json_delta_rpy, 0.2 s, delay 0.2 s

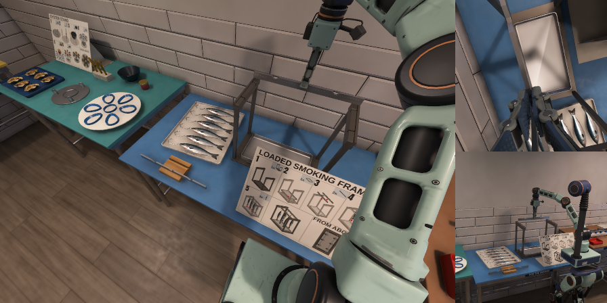R 608 182 398, 0 0 -100, -100 1 0, 6. Base. Head 27 53. Camera -13 169 731, 54 28 -79, 45 -89 0

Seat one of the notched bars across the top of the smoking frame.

{"arm": {"position": {"x": 0.1, "y": 0.3, "z": -12.8}, "rotation": {"roll": 0.2, "pitch": 0.1, "yaw": 0.0}, "grip": 0.00}}
